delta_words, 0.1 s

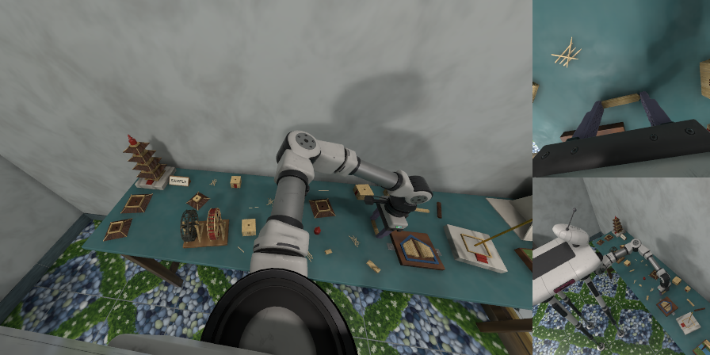R 419 621 317, -1 100 1, 10 -1 99, 65. Base. Camera 638, 0 74 67, 100 0 0

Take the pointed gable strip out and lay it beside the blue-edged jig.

R right 0 tipaway 0 open 13
